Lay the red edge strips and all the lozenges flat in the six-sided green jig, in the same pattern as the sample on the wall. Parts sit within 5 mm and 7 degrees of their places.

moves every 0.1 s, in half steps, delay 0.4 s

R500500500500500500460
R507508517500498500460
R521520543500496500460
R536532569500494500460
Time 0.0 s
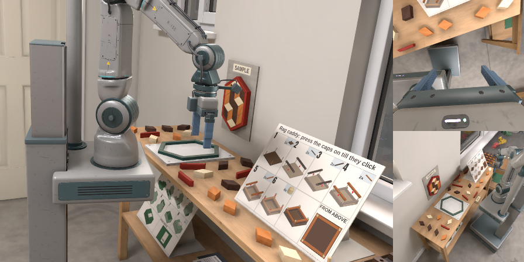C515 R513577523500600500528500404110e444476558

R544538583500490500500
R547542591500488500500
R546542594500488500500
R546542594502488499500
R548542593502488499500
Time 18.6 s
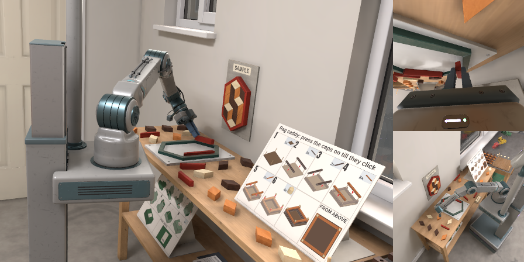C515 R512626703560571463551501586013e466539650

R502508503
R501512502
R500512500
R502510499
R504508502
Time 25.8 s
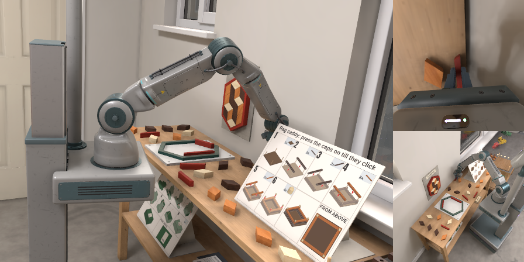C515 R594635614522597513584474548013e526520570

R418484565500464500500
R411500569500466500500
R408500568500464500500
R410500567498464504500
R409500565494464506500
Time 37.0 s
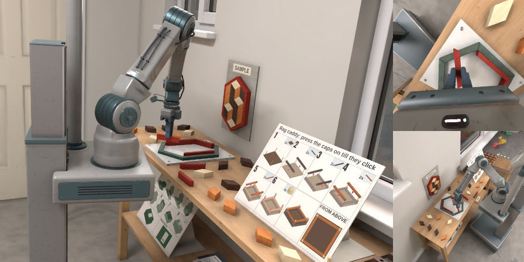C515 R482621670500600501533499594013e487499609

R501508495
hold
hold
hold
R500502500
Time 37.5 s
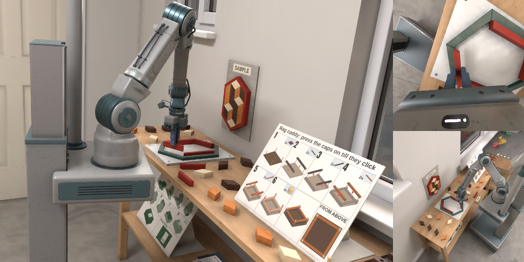C515 R488625658500600500551500586013e487496604

R500506500
R498510501
R500510500
R500508500
R503506501
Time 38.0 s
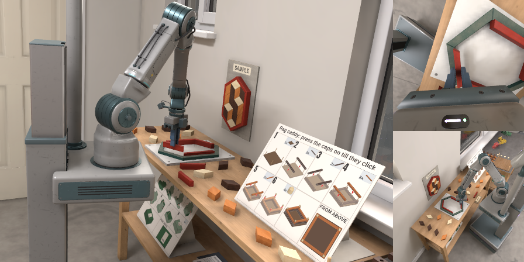C515 R488625657501600500551499586013e487496604

R503506501
R503506501
R501508502
R501510502
R500510500
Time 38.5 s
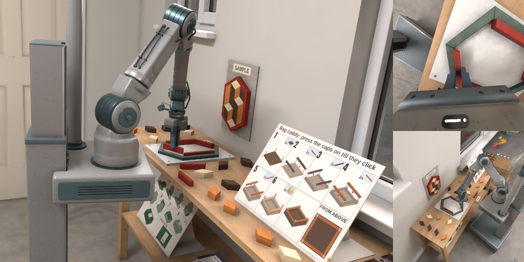C515 R488628658501600500551500586013e487497606

R501508497
R501508497
R501508497
R499510498
R499510498500500500510
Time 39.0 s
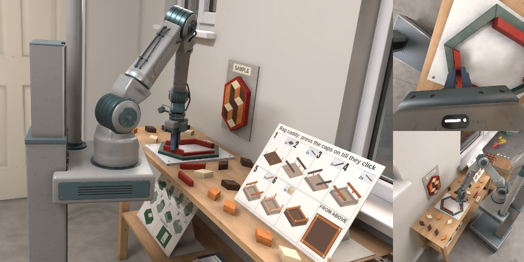C515 R489630658501600500551499586013e488499607

R500506500500500500507
hold
R500500500
hold
hold
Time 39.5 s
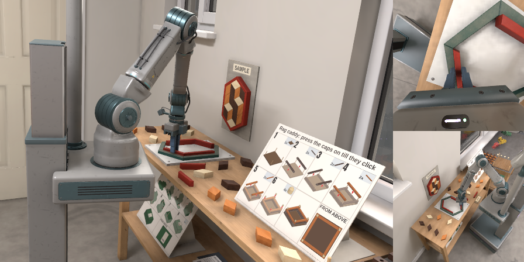C515 R489632657500600500551500586023e489500609

R500480500
R501462497500502500512
R507458489500512500500
R514472480501522502500
R515484482501530502500
R513492483498536501500
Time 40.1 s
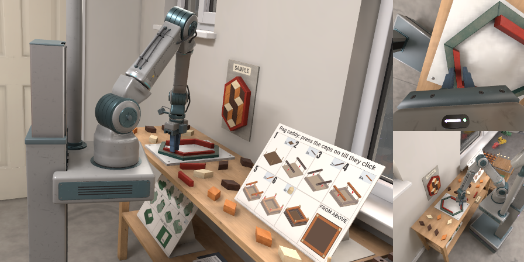C515 R489630658501600500551499586020e489499608

R511498484498538501500
R511500484500540500500
R513500483500540500500
R511498484500538500500
R512500486500538500500
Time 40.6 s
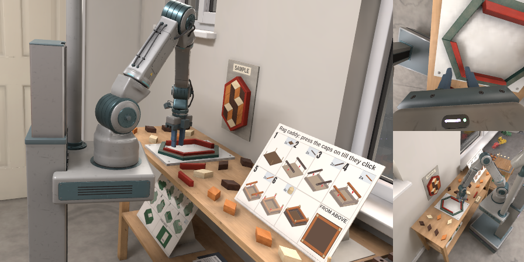C515 R492624653500600500570500572032e486494602

R513500483500540500500
R511500484500540500500
R511500484500538500500
R511500484498538501500
R513500483498538501500
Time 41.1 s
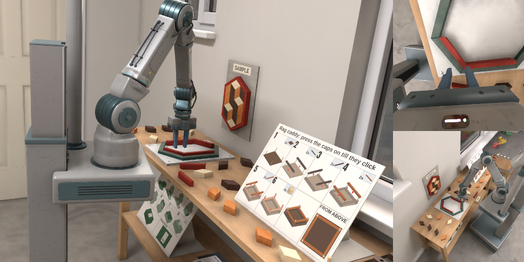C515 R495624650500600501589500546032e484493601

R513500483500540500500
R511500484500540500500
R511500484500538500500
R511500484500538500500
R511500484500538500500
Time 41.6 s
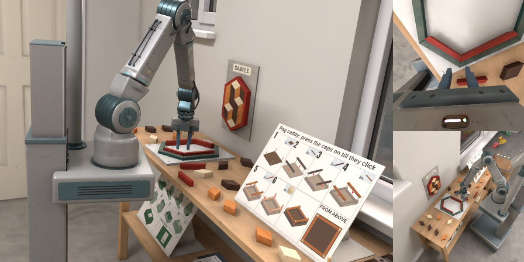C515 R498625645500600500600500509032e483492600

R511500484500538500500
R513500483500540500500
R511500484500540500500
R511500484500538500500
R512500486500538500500
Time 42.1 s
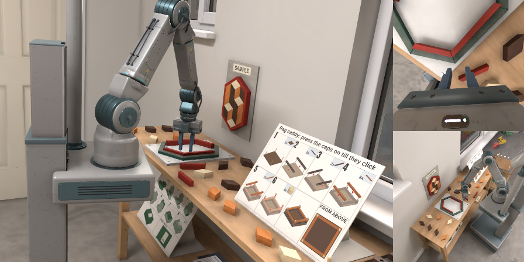C515 R501625641500600500597500475032e481491599

R511500484500538500500
R513500483498540501500
R511500484498540501500
R511502484500538500500
R511504484500538500500
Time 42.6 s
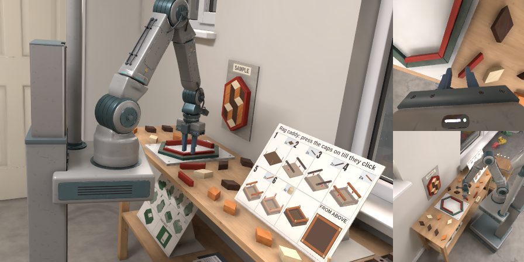C515 R504625637500600501582500443032e480490599

R511504484500538500500
R512506486500540500500
R510508485500540500500
R509512488500538500500
R507516491500536500500
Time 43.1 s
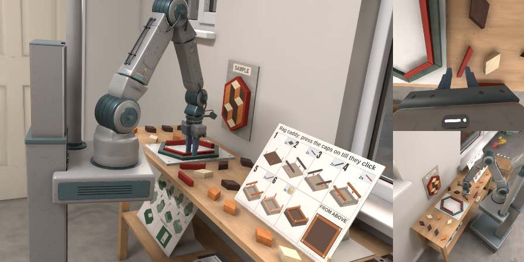C515 R507625633500600500560500420032e480490599

R506522494500530500500
R502526496500522500500
R500520500
R500508500500504500500
hold
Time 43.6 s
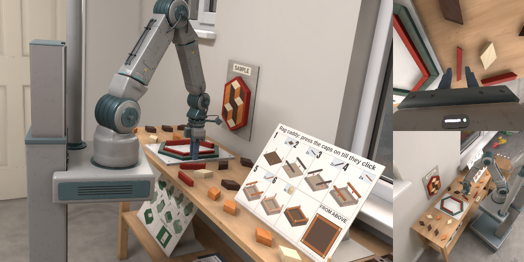C515 R510628630500600500526500404032e480491601

hold
hold
R500502500
R501506497500498500500
R502510499
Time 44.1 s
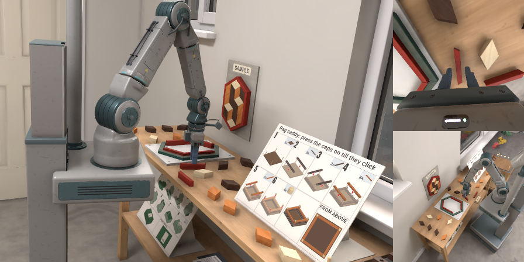C515 R510631630500600500519500402032e482493604

R500510500
R500508500
R500508500
R500510500
R500510500
hold
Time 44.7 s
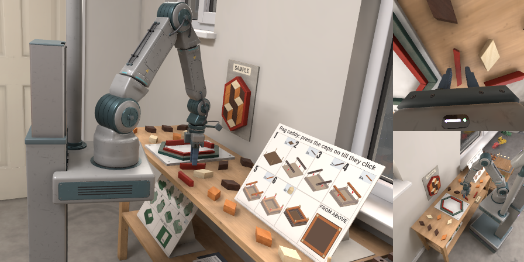C515 R510633629500600500520500402032e483494604

hold
R500500500500500500475
hold
hold
hold
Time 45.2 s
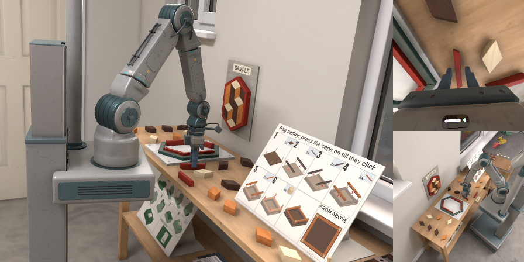C515 R510635629500600500520500402032e485496606

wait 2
R500470500500498500500
R498440501500494500500
R492432510500482500500
R484446521500468500500
R476466535500462500500
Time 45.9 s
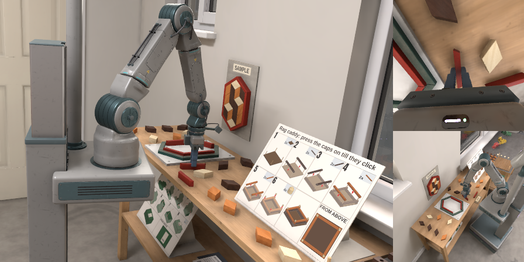C515 R510635629500600500520500402013e485496606

R470480543500460500500
R466494548500460500500
R465498551500460500500
R465500551500462500500
R463500552501462502500
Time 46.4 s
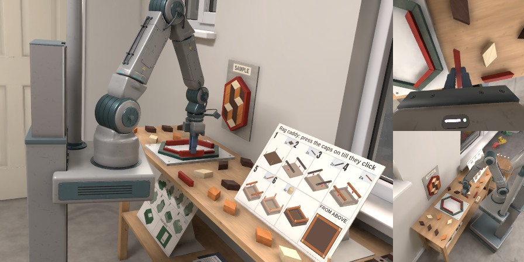C515 R507622633500600500538500408013e476488599

R465500551501460502500
R464500549502460499500
R464500549502460499500
R465500551500462500500
R465498551500462500500
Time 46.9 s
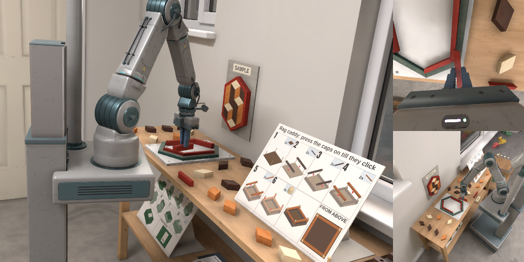C515 R498621646500600500568500427013e474490603

R464500549500460500500
R464500549502460499500
R467500550500462500500
R465502551501462502500
R466504548501462502500
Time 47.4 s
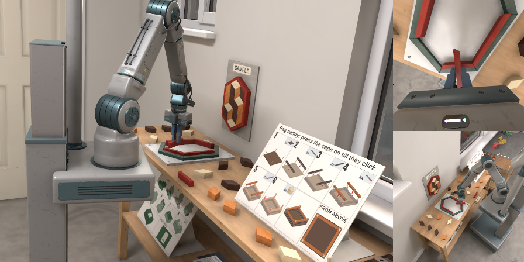C515 R489621659500600500589500455013e473492608

R473516537500468500500
R481524527502478499500
R490520515502488499500
hold
R500500500500500500500
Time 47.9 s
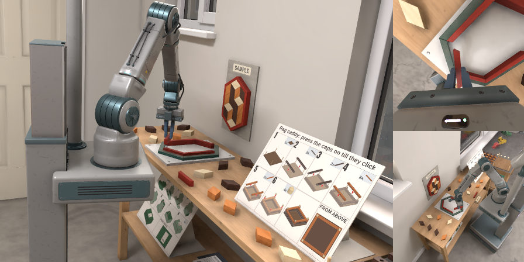C515 R480622672500600500599500488013e472496615

hold
hold
R502502499
R502506499500502500500
R503510501
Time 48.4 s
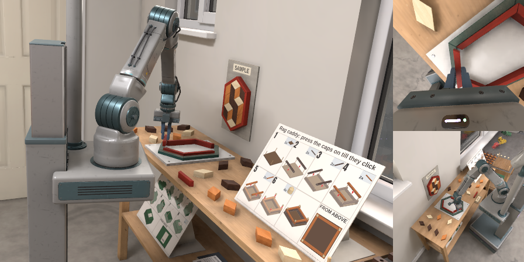C515 R477625676500600501600500499013e473499619

R500510500
R502508499
R504506500
R504506500
R504506500
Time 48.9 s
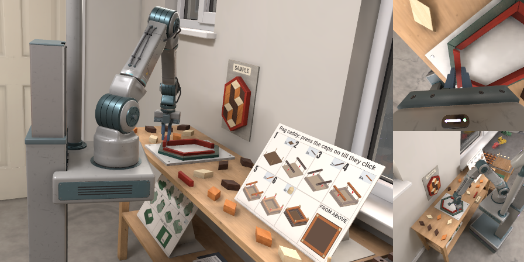C515 R477626676500600500600500498013e473500619

R502508499
R502510499
R500510500
R500508500
R500508500
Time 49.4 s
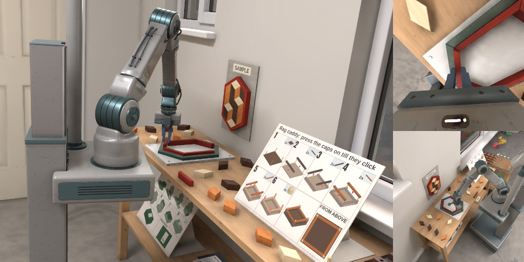C515 R478628676500600500600500498013e474501620

R500508500
R500510500
R500510500500500500510
R500506500500500500507
hold
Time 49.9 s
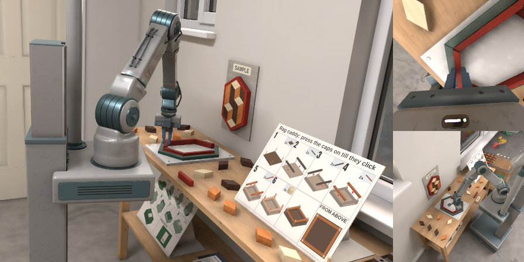C515 R478631676500600500600500498013e474502622

hold
hold
hold
R500478500
R501458495500498500512
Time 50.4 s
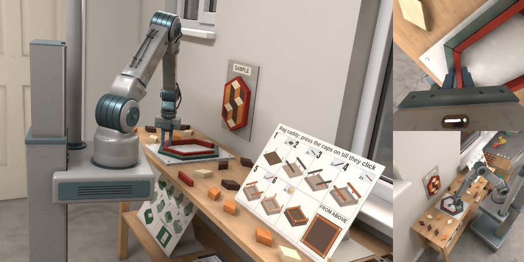C515 R478632676500600500600500498020e474503623

R510456466500494500500
R520468435500490500500
R528482414498486504500
R531492403497482506500
R531500398496480509500
R530500397494480510500
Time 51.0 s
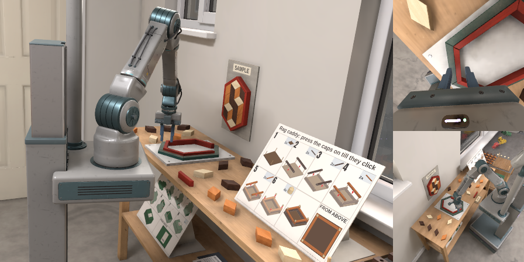C515 R479626674500600500600500500032e474499618

R530500397494480510500
R531500398496480509500
R531500398497480506500
R532500397499480505500
R533500399499480503500
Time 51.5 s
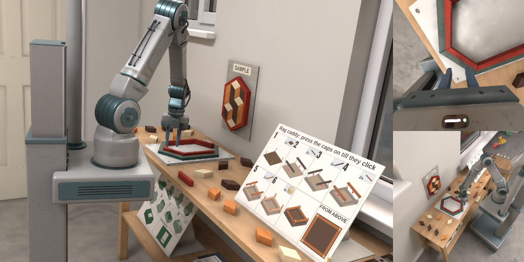C515 R486624652495600498599505513032e481492602

R533500399501480502500
R532500400502480499500
R532502400502482499500
R530508406501482502500
R527518419501484502500
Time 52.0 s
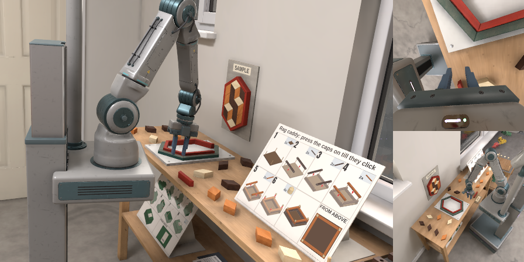C515 R495624623489599494594512532032e486488587

R517532450500488500500
R507538480
R501526497
hold
hold
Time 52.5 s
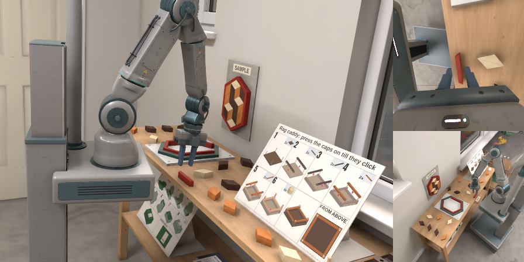C515 R503626599489599494587512548032e489487573

R500500500500498500500
R500504500
R499508498
R499510498
R500510500
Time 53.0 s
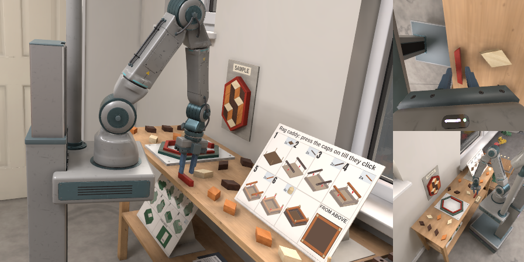C515 R503631596490599494586512550032e494490575

R500510500
R500510500
R500510500
R500510500
hold
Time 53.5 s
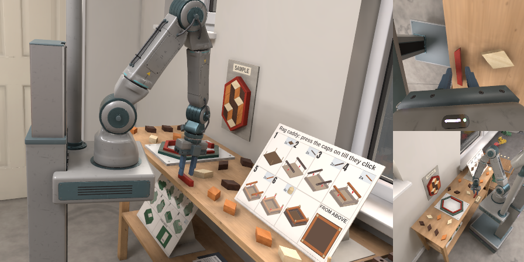C515 R503633596489599494585512551032e495491576

R500502500
hold
R500500500500500500475
hold
hold
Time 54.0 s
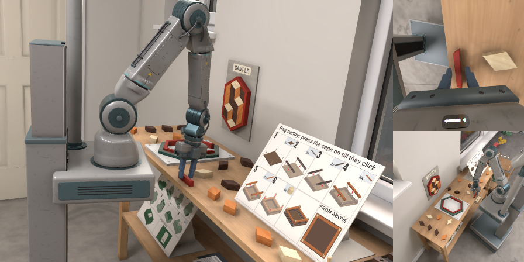C515 R503635596489599494585512551032e497492578

hold
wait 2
R500470500
R502438503500502500500
R508426525500508500500
R518436554500514500500
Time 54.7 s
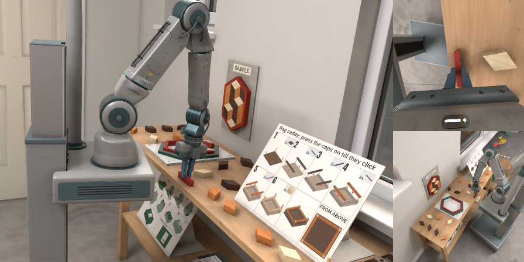C515 R503635596489599494585512551013e497492578

R526462584501518502500
R531484600501518502500
R534498605502518499500
R537500606501520495500
R536500604502520492500
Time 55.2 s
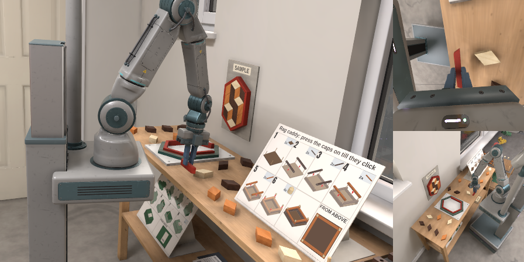C515 R504624599490599494587512547013e487486572

R537500606502518492500
R537500606505518492500
R537500606505518492500
R536500604502518492500
R536500604500518493500
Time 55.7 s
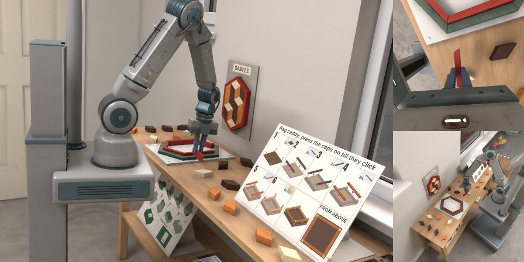C515 R513620625491600496594510532013e493491584

R534500605501520495500
R536500604501520495500
R533502599502518496500
R529506589502514499500
R521516564500510500500
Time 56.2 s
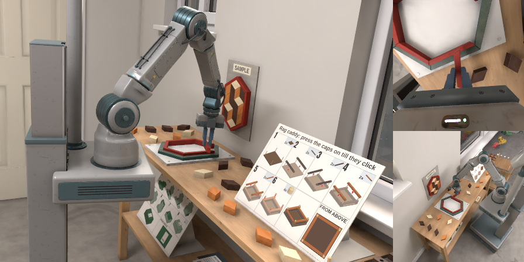C515 R523620655498600499599503515013e497499599

R513524539500508500500
R506518515
R502506503
R500500500
hold
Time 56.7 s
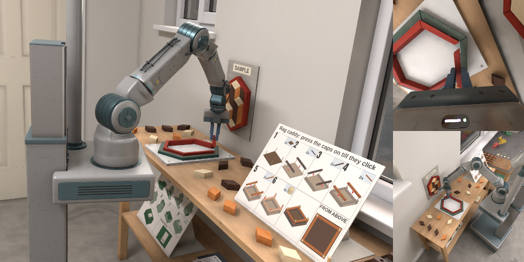C515 R531622679500600500600500501013e500512614

R500500500
R499504498
R499508498
R500510500
R502510499
R502508499
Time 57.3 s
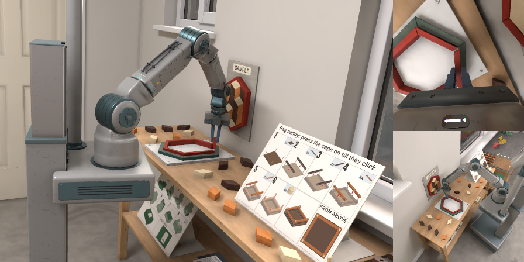C515 R532624681500600500600500499013e501514616

R500506500
R497506499
R496506500
R496508500
R496508500
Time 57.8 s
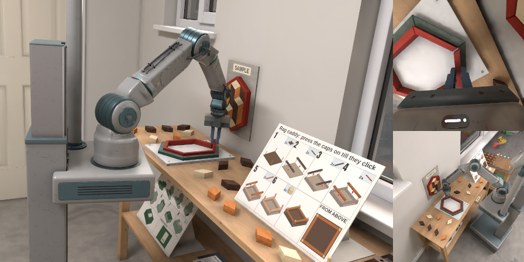C515 R532627680500600500600500499013e501516616

R496510500
R497510499
R499510498
R502508499
R502506499
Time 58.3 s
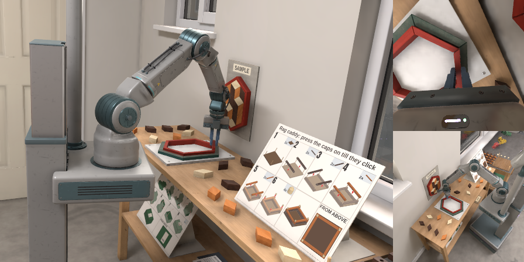C515 R531628681500600500600500499013e501516617

R502506499
R500508500
R500510500500500500510
R500508500500500500507
hold
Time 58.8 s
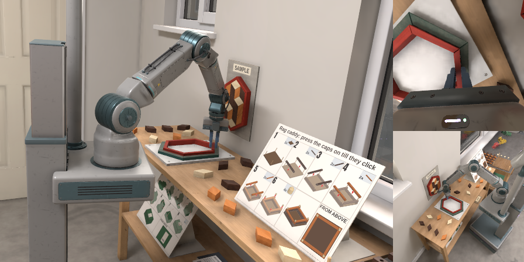C515 R530631681500600500600500499013e502517618

hold
hold
hold
hold
R500478500
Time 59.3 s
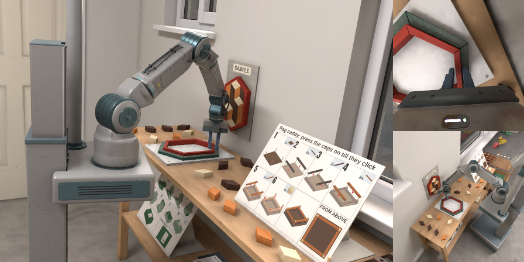C515 R531633681500600500600500499020e502518618

R501460495500500500537
R508454467
R516468433500502500500
R523482410
R524492400500502500500
R525498397500504500500
R524500395500504500500
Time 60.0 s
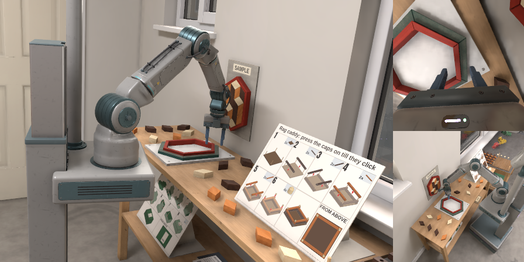C515 R531627678500600500600500499055e501514615

R524508402500504500500
R521516413
R514528445
R506536475
R501528495
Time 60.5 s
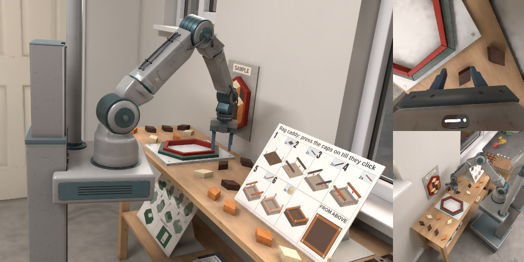C515 R537624653500600501600500496057e502504600

R502510499499502498500
hold
hold
hold
R500504500
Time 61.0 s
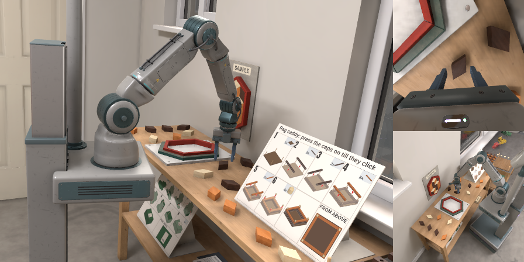C515 R541631641500600500600500495057e506505595

R500508500500498500500
R500512500
R500510500
R500510500
R500510500
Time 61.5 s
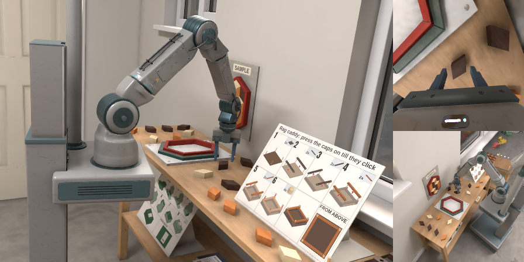C515 R541631641500600500600500494057e506505596

hold
hold
R500500500500500500472
hold
hold
